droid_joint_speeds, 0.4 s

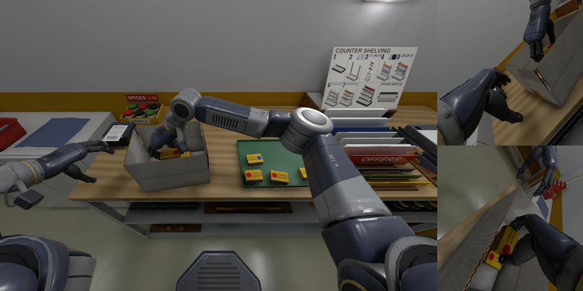R joints -4 90 -83 71 92 -63 -30, 457 182 147, 22 -5 -98, -16 98 -9, 65, tips 15 7 125, 24 87 126, 7 87 125, -10 42 56, -22 42 51. L joints 103 45 -51 117 85 -84 -27, 383 381 178, 35 -13 -93, -87 32 -38, 84, tips 15 3 125, 21 -96 125, 4 -96 126, -13 -97 122, -28 -97 106. Torso joints 557. Base. Head 0 47. Camera 112 2 567, 67 0 -74, 0 -100 0

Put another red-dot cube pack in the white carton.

[0.01, -0.32, -0.22, -0.02, -0.20, 0.31, -0.06, 0.47, 0.000, 0.000, 0.000, 0.000, 0.000, 0.000, 0.000, 0.000, 0.000, 0.000, 0.000, 0.000, 0.000, 0.000, 0.000, 0.00, 0.01, 0.00, 0.00, 0.00, 0.00, 0.00, 0.13, 0.000, 0.000, 0.000, 0.000, 0.000, 0.000, 0.000, 0.000, 0.000, 0.000, 0.000, 0.000, 0.000, 0.000, 0.000, -0.002, 0.000, 0.000, 0.000, 0.00, 0.00]
